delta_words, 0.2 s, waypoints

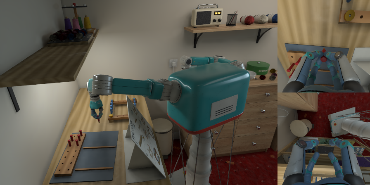R 329 645 1378, 0 100 -2, -55 -2 -83, 40, tips 0 -27 123, 27 0 123, 0 26 123, -26 0 123. L -300 680 1059, 0 100 0, 63 0 78, 7, tips 0 10 122, 10 0 123, 0 -11 123, -11 0 122. Base. Camera 792, -2 44 90, 100 5 0

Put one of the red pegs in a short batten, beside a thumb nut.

R right 0 open 1t500500500i500500500m500500500r500500500 L right 46 up 1 away 26 tipaway 0 close 7t500490494i484500491m500516491r514500492 B500500500
